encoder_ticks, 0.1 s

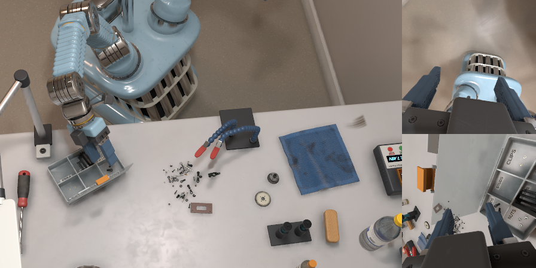R joints 23 0 -22 60 8 75 32, 402 -613 132, 58 -14 -80, -81 -17 -56, 55. L joints -26 10 -3 67 -19 110 18, 425 202 126, 0 0 -100, 0 -100 0, 94. Torso joints 186. Camera 825 -997 1429, -18 42 -89, 80 59 11
2312,2053,1797,2731,2139,2900,2413,55,1748,2162,2010,2815,1832,3296,2249,94,186

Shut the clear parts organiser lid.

2288,2051,1818,2730,2102,2852,2634,55,1748,2162,2009,2814,1832,3296,2249,94,186
